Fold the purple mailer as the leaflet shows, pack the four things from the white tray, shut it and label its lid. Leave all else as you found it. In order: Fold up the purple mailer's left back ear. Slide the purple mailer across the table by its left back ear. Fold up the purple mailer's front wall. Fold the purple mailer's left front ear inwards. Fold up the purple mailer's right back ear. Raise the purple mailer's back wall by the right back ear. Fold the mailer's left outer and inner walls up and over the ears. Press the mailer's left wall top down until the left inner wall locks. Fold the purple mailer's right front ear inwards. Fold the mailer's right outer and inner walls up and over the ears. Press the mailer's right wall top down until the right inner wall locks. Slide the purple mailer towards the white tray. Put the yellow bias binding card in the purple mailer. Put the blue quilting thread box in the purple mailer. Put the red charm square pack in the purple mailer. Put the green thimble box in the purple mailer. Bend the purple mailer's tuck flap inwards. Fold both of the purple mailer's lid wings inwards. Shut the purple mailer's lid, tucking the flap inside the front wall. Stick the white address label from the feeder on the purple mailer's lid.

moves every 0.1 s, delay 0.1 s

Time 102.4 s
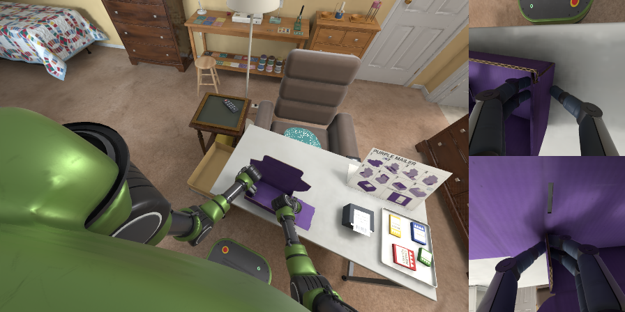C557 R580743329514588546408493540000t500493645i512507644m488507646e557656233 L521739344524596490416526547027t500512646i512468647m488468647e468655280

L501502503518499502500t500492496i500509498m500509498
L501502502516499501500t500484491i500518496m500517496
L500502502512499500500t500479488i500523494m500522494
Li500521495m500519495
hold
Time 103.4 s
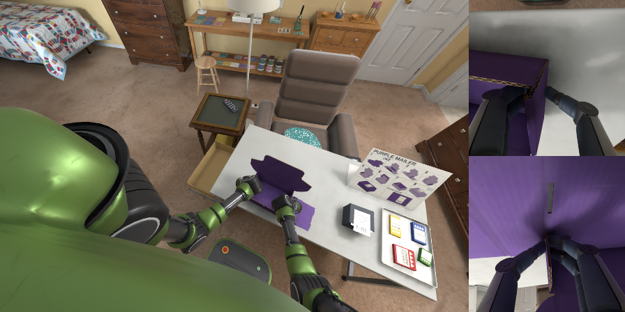C557 R580742329514588546408494540000t500492645i512507644m488506646e557656232 L521740345522597512415513551007t500503641i512479645m488479645e464656275

Rt500506497i500496499m500496498
Rt500499500i500501500m500501500
Rt500498500i500502500m500502500
Rt500497500i500504501m500504500
Rt500497500i500505502m500505500
Rt500490500i500513503m500509500
Rt500489501i500517505m500507501 Lt500488494m500513495
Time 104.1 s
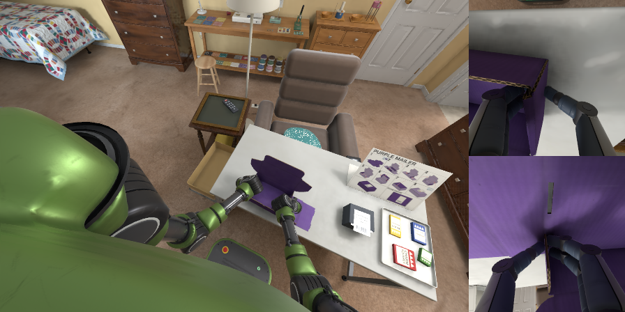C557 R580743329514588546408494539003t500489645i512507642m488511646e557656232 L521740345522597512415513551006t500502641i512479645m488479645e464656274

Rt500488501i500520506m500506501
Ri500522507
Rt500491501i500524507
Rt500494502i500518507
Rt500500501i500509505m500498500
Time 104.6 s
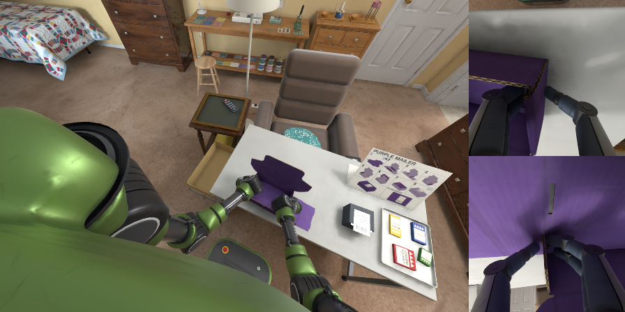C557 R580743329514588546408494539017t500480644i512510642m488518646e557656232 L521740345522597512415513551006t500502642i512479645m488479645e464656275

Rt500507499i500504503m500495498
Rt500512497i500500502m500491497
Rt500511496
Rt500496502i500510505m500505502
Rt500493503i500512506m500505502 Lt500487494i500514495m500515494
R500503497t500498501i500507504m500502501
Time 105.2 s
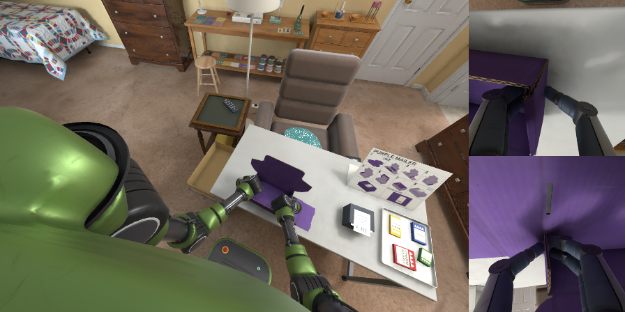C557 R580743329514588546408494539003t500489642i512508641m488510644e557656232 L521740345522597512415513551006t500502641i512479645m488479645e464656274

R500499498t500508498i500502503m500493498
R499493498t500514494i500497500m500488496
R499486498t500513494i500496500m500489496
R499475499t500508497i500495499m500493498
R499465499t500501500i500500501m500501501
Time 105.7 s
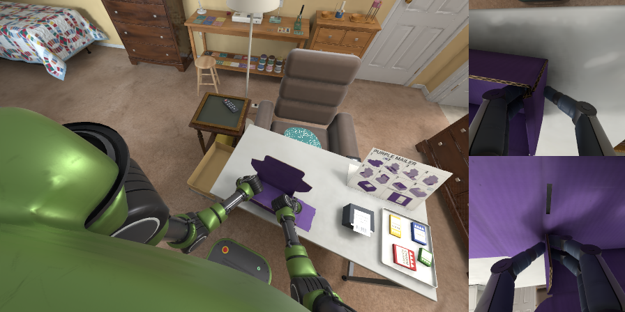C557 R580741328514588545408494539000t500491642i512508643m488506643e557656231 L521740345522597512415513551005t500502642i512479645m488479645e464656274

R499458499t500499501i500501501m500503501
R500454499t500497502i500502501m500503502
R494467497498499508500
R484489494495498519500t500499501i500502501
R472506495494496530500t500499500m500502500 Lt500486494i500515496m500515495
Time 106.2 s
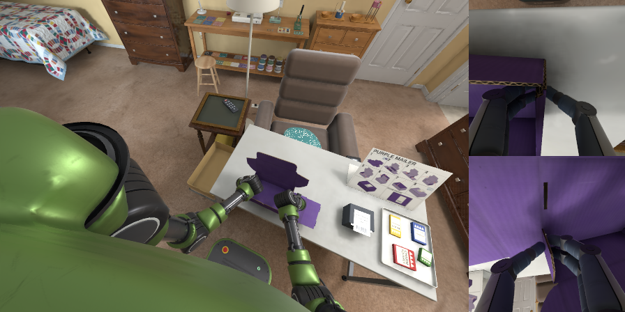C557 R579726328512588545408493539004t500489644i512510645m488510646e557656225 L521740345522597512415513551005t500502642i512479645m488480645e464656274

R463511498495494536500t500497501i500504502m500504501
R457504505499492539500
R453496511503491539500t500497501 Lt500488494i500517494m500517493
R452486518507491539500i500501500
R452478526511491538500
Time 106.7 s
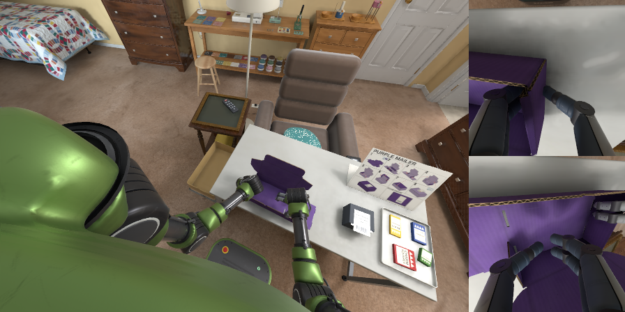C557 R564728328467586540418454533011t500486645i512514647m488513647e558656227 L521740345522597512415513551004t500501643i512479646m488479646e464656274

R457472536514493535500
R464468546517495531500
R466476550516497523500
R464488551512499514500
R455502545
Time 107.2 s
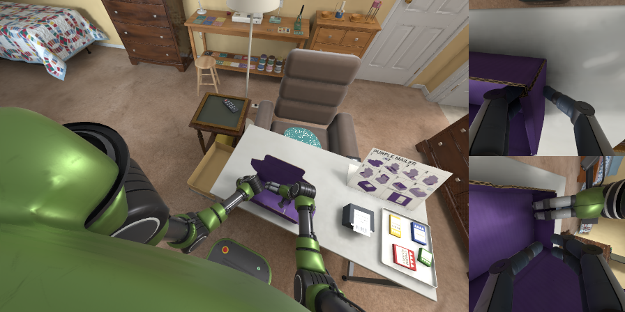C557 R546718343430554547446417514012t500485645i512514647m488514647e560655236 L521740345522597512415513550004t500501643i512479646m488479646e464656274

R444511536
R449512524500500500500 Lt500489495
R466508512
hold
hold
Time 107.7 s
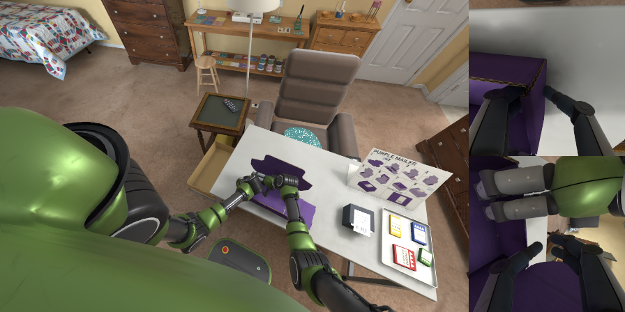C557 R529720356427547549451414510012t500485645i512514647m488514647e558652248 L521740345522597512415513550004t500501643i512479646m488480646e464656274

hold
hold
Lt500490495i500516494m500516493
Lt500492496i500514494m500514494
Lt500493497i500513495m500513494
Lt500494497i500512495
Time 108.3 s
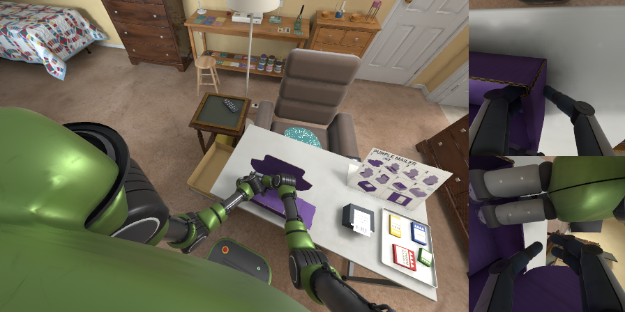C557 R527720357427548549450414510012t500485645i512514647m488514647e557652249 L521740345522597512415513550005t500501643i512479646m488480646e464656274

Lm500512495
Li500511495m500511495
Li500510496m500510496
Lt500494498
R501502500
R503506502
R504510502500499500500 Lt500492497i500511496m500511496
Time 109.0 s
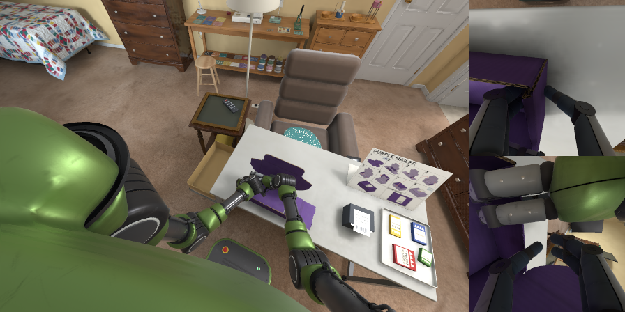C557 R527721357427548549450414510012t500485645i512514647m488514647e557652249 L521740345522597512415513551006t500503644i512479645m488480645e464656274

R504511501
R503510499
R503510498
R503510498t500494502
R503510498t500491503
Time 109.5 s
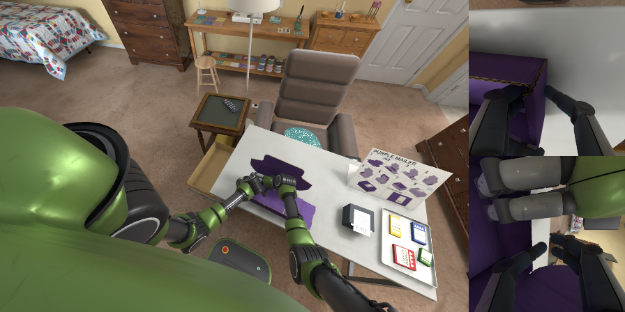C557 R528724358427548549450414509004t500493643i512514647m488514647e558651252 L521740345522597512415513550006t500502644i512480645m488480645e464656274

R502509498t500487505
R502509497t500484506
Rt500480507
Rt500477508
Rt500474508 Lt500491496i500511496m500511496
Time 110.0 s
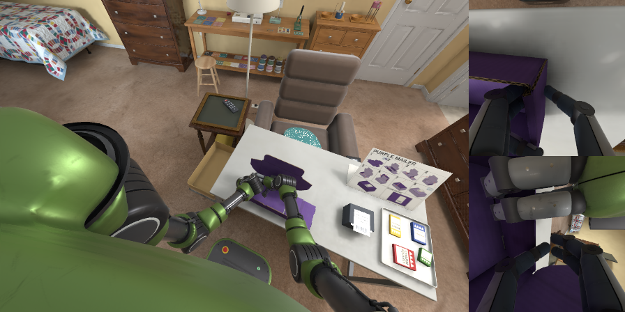C557 R529725358427548549450414509000t500497641i512514647m488514647e558651253 L521740345522597512415513550004t500502644i512481645m488481645e464656275

Rt500472508
Rt500470508
Rt500467508
Rt500465508
R502510497t500464508
R503512497t500462508
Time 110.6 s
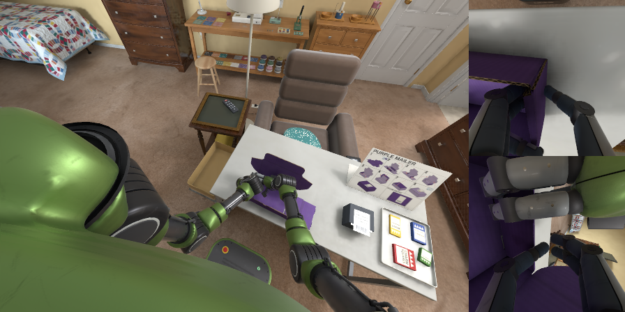C557 R529725358427548549450414509002t500494642i512514647m488514647e558651253 L521740346522597512415513550004t500502644i512481645m488481645e464656275

R503514497t500461507
R504515497t500459507
R503516496
R503516496t500458507
R503517496
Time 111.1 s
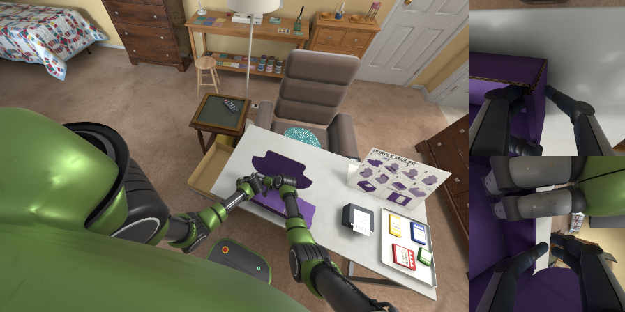C557 R530725359427547549450414509003t500494642i512514647m488514647e559651254 L522740346522597512415513550004t500503644i512481645m488481645e465656276

hold
hold
hold
hold
Lt500492497i500509497m500509497
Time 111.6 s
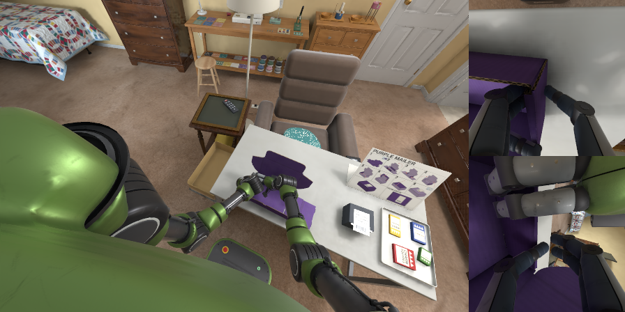C557 R530725359427547549450414509002t500494642i512514647m488514647e559651254 L522740346522597512415513550005t500503644i512481645m488481645e465656276

Lt500494498i500506498m500506498
Lt500495498i500505498m500504498
Lt500496498i500504499m500503499
Lt500497498i500502499m500502499
L500499500t500497499m500501500
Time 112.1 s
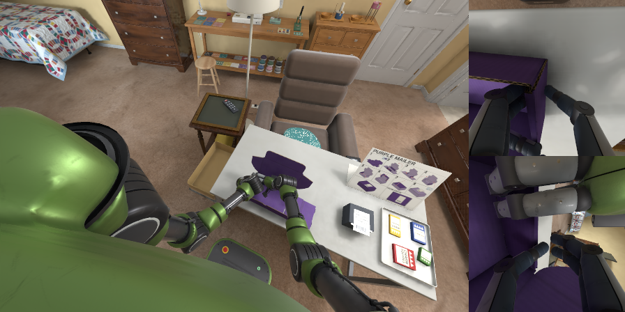C557 R530726359427547549450414509003t500494642i512514647m488514647e559651254 L522740346522597512415513551006t500503645i512480646m488481645e465656276

Li500501500
Lt500498499m500501500
Li500501500m500501500
Lm500501500
Lt500497499
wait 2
R499511496 Lt500498500i500501500m500501500
R498507497 Lt500500499i500501500m500501500
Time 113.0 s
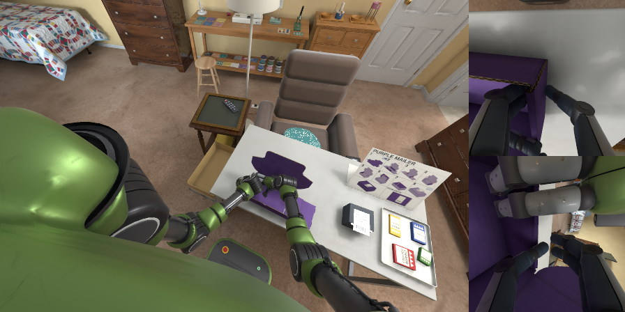C557 R530726359427547549450414509003t500494642i512514647m488514647e559651254 L522740346522597512415513551007t500504645i512479646m488480646e464656276

R498501497 Lt500502500i500498500m500498500
R499496497 Lt500503500i500497500m500497500
R500490497 Lt500504500i500495500m500495500
R501484497t500467504 Lt500512500i500492500m500491500
R502478497 Lt500517500i500494500m500494500
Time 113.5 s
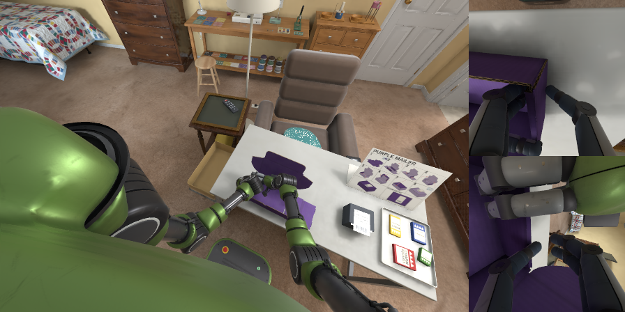C557 R529723358427548549450414509014t500483646i512514647m488514647e558652252 L521740345522597512415513551011t500506646i512477646m488478646e464656275

R501476496t500480501 Li500498500m500498500
R501481497t500491500 L500499499m500502500
Rt500503500
Rt500523498 Li500502500
Rt500526496 Li500503500
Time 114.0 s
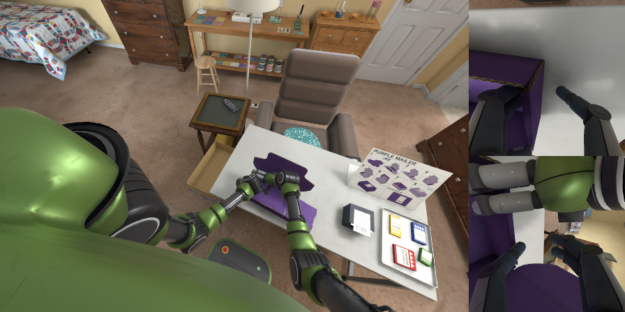C557 R529715357427548549450414510039t500457650i512514647m488514647e558653247 L521740345522597512415513551034t500523646i512472646m488472646e463656274

Rt500521496 Li500505500
hold
hold
Lm500503500
hold
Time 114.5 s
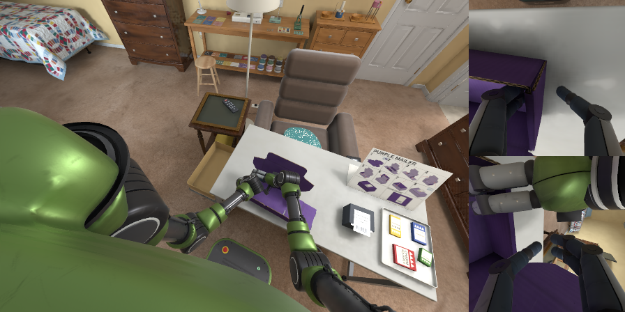C557 R529714357427548549450414510013t500484646i512514647m488514647e558653247 L521740345522597512415513550032t500524646i512476646m488473646e463656274

R509497493t500493500i500508500m500509500 L501496498t500496500i500499500m500504500
R528494484t500484500i500517500m500517500 L504490497m500504500
R546493474t500478500i500523500m500523500 L505477496t500497500m500504500
R556494469 L505462496i500501500m500500501
R561497467500502499500 L502452497t500495498i500505499m500503499
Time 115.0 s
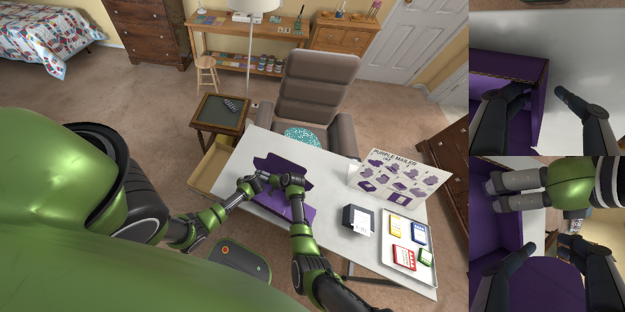C557 R536713353427548549450414510040t500471646i512528647m488528647e560654243 L522737344522597512415513551026t500520646i512476646m488478646e463656273

R565500468499506497500 L499449498t500499500i500503500m500502500
R566501468498511495500 L508457501497501497500i500500501m500501500
R565503464497513494500 L525471504493503491500t500496499i500502499m500504499
R561503457495513493500 L542485506489504485500t500502500i500503500m500501500
R555504449493513492500 L553493508487505482500i500503500
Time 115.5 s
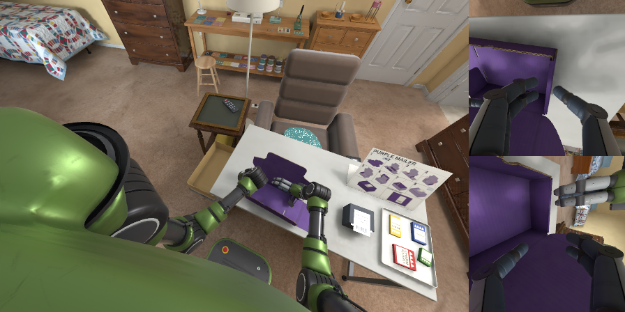C557 R562713341434552554448416516059t500461646i512538647m488538647e561656233 L525720344525596509416517551022t500518645i512478647m488480646e462656273

R544504440491511491500 L555501509488505483500m500499501
R530504433489509490500 L553509512490505484500
R514504429488505489500 L546521510493505488500
R499504427486502489500 L538534506496503492500
R482503431485497490500 L529544498
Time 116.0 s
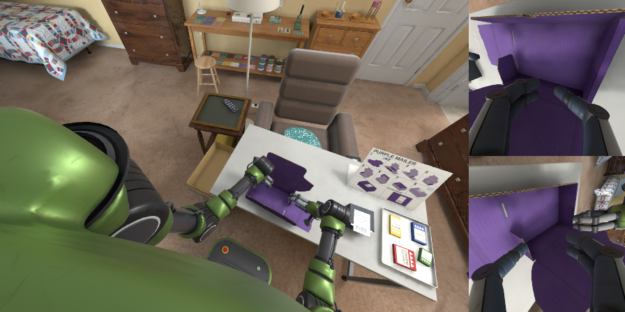C557 R579715317449565555441426533060t500461646i512538647m488538647e555656217 L546721348546589492426543552022t500520645i512481647m488481647e472654283

R465502438485490491500 L520550489
R460512451488487493500 L512548486
R468531467492489495500 L506540489
R481538481495493498500 L502529494
R491529491 L500521497
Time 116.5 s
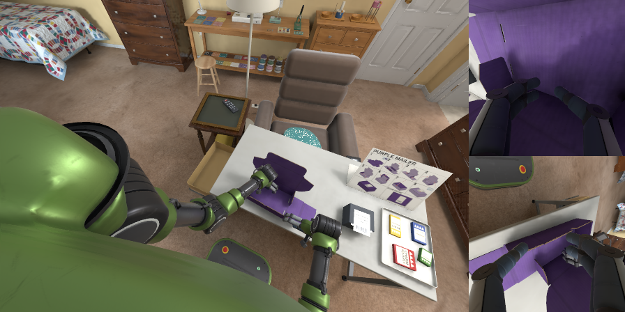C557 R569719294453580538429440538060t500461646i512538647m488538647e548654202 L555739346548587490428546552022t500520645i512481647m488481647e480651289

R496515497 L500514499t500501501
L499512498
Lt500509504
R500500500 L498508496499500501500t500513505
L498507496t500516506
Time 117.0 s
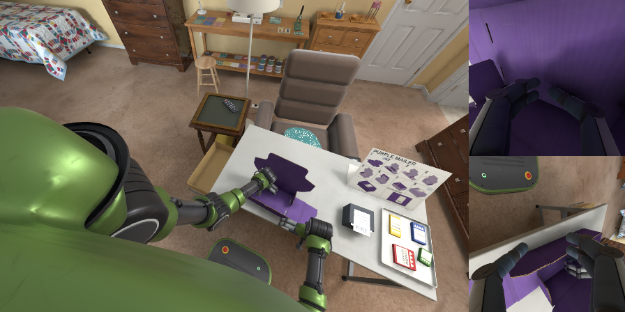C557 R567727292452581534428441537060t500461646i512538647m488538647e549654202 L556743346549587491428546552012t500510641i512481647m488481647e483650291

Lt500518507
R500501500 Lt500520507
R501509500 Lt500522507
R503517501 Lt500524507
R511514507 Lt500526507
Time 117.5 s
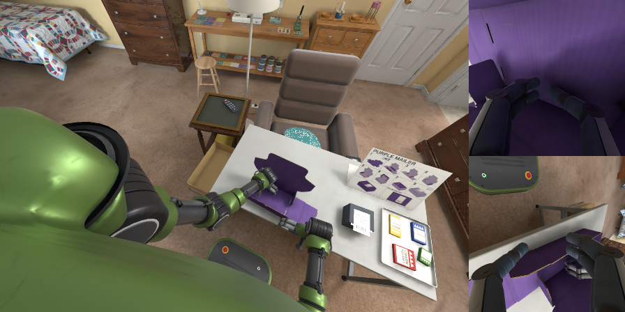C557 R567728293452581534428441537060t500461646i512538647m488538647e549654202 L556743347548587491428546552013t500511642i512481647m488481647e483650291

R520506514 Lt500527507
R525499521 Lt500529507
R525496525 Lt500530507
R522497528 Lt500532507
R518498530 Lt500533506
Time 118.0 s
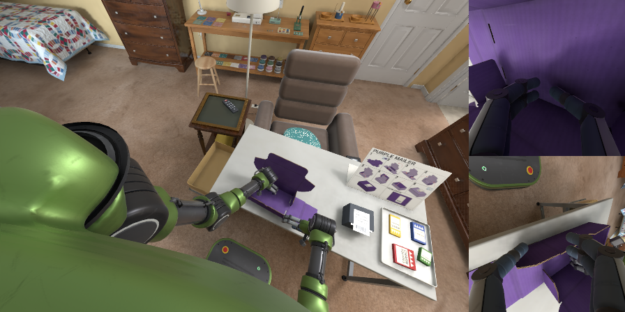C557 R574730298452580535428441537060t500461646i512538647m488538647e552656210 L556743347549587491428546552015t500513643i512481647m488481647e483650292

R512500532 Lt500534506
R507502532 Lt500534505
R502505532 Lt500535505
R497507531 Lt500536505
R492509529 Lt500537505
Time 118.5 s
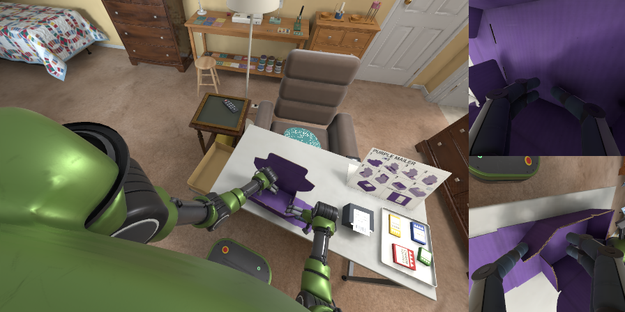C557 R579731310452581534428441537060t500461646i512538647m488538647e557657222 L557742347549587491428546552016t500514644i512481647m488481647e483650292

R488510527t500499499 Lt500537504
R484511524 Lt500538504
R480510522
R477508518501500501500 L495512499
R476506514502499502500
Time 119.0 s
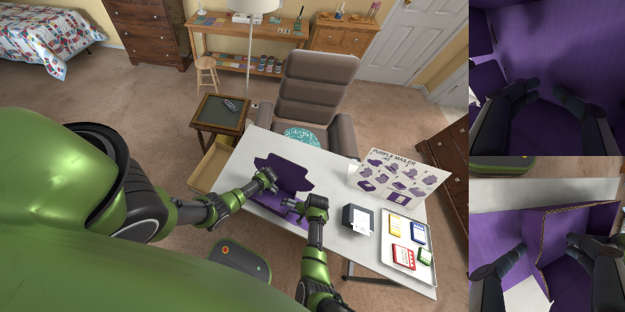C557 R574735321452581534428441537061t500460645i512538647m488538647e560656230 L557742346549587490428546552018t500516644i512481647m488481647e483650292

R475503509502499503500
R475501505502500504500t500501501
R476500501503500505500
R477500498503500505500
R479500495t500502500
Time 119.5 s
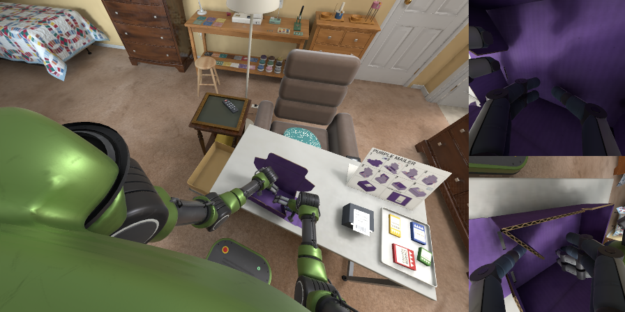C557 R564736324449578536430438535061t500460645i512538647m488538647e559656231 L557742346549587490428546552018t500516644i512481647m488481647e483650292

R481500493502500504500
R484501493
R487501493
R491500496
R496500499
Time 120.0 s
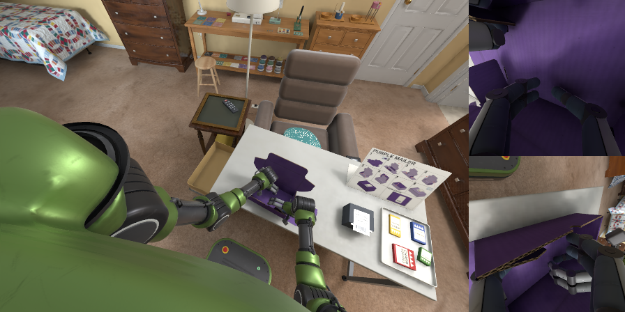C557 R557736321445574538433434533060t500461646i512538647m488538647e558656226 L557742346549587490428546552018t500516644i512481647m488481647e483650292

R504496508499500499500
R512492517499500498500
R523487524498500497500
R531484526497500496500
R537481525497500495500
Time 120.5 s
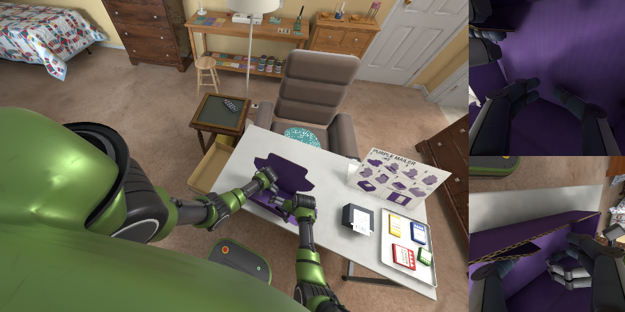C557 R558734323446575538432434534060t500461646i512538647m488538647e559656229 L557742347549587490428546552018t500516644i512481647m488481647e483650292

R537480521497500495500t500499500
R527485515
R515491508
hold
R501499502
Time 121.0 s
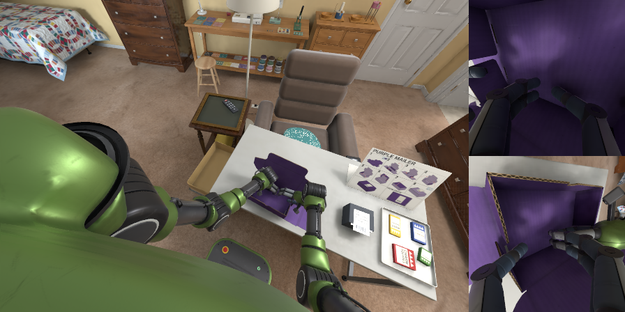C557 R571727331450579536429439536060t500461645i512538647m488538647e562655238 L557742346549587490428546552018t500516644i512481646m488481647e483650292

hold
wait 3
R499501502
hold
hold
R500501502
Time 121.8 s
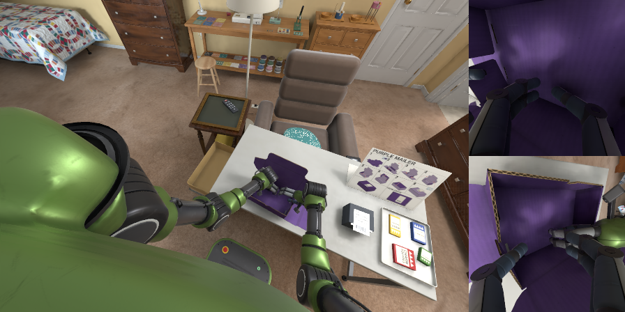C557 R572727332450579535429440536060t500461645i512538647m488538647e562655238 L557742346549587490428546552018t500516644i512481646m488481647e483650292

hold
hold
hold
R499489501
R501477498499500499500
R513468481495500497500
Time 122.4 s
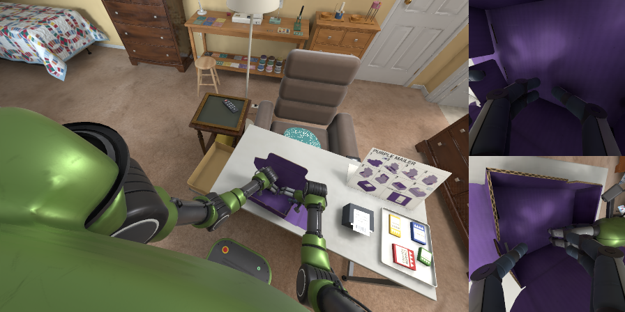C557 R572725332451579535429440536060t500461645i512538647m488538647e562655238 L557742346549587490428546552018t500516644i512481646m488481647e483650292

R527466463492500494500
R542472449490500494500
R552483445490500496500
R558503450492500498500
R561523457495500500500
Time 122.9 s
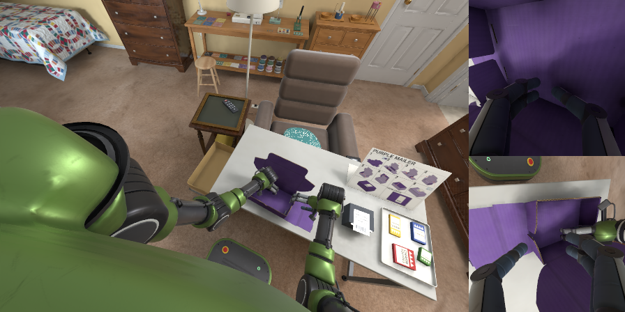C557 R586714316456585527425448542060t500461645i512538647m488538647e561656231 L557742347549587490428546552018t500516644i512481646m488481647e483650292

R560542465498500501500
R555550472501500502500
R539541481
hold
hold
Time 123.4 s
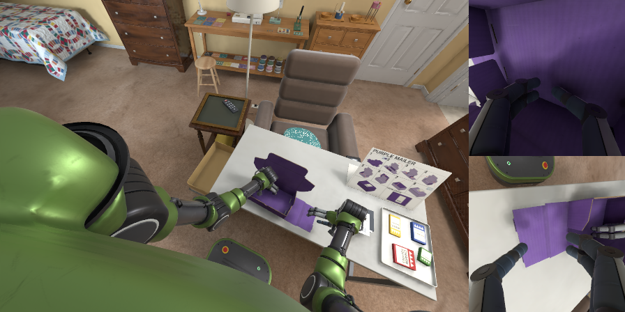C557 R606729304453584526427446542060t500460645i512538647m488538647e565656232 L557742346549587490428546552018t500516644i512481646m488481647e482651292

hold
hold
hold
R499517500498501496500
R499532500496502493500
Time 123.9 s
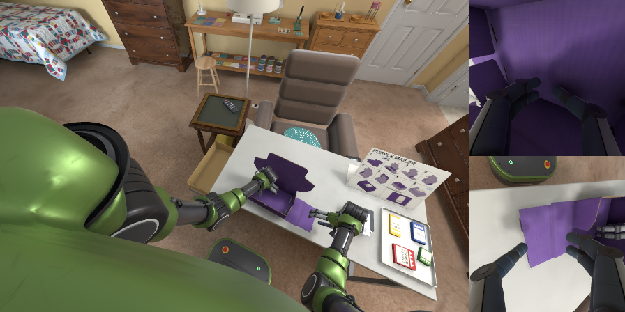C557 R608730303454585526426447542060t500460645i512538647m488538647e566656232 L557742346549587490428546552018t500516644i512481646m488481647e483650292

R497535501
R496526502
R495515504499501498500
R494507505
R491506505
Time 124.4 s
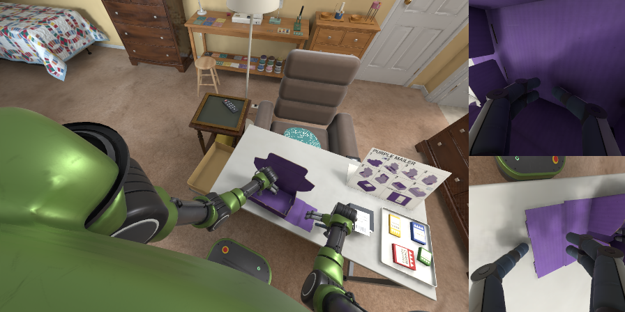C557 R607740303460589524424454545058t500463645i512538647m488538647e566655234 L557742347549587490428546552018t500516644i512481646m488481647e483651292

R490505505
R489504505t500497501
R490503505
R491501504t500496501
R494499503500500501500
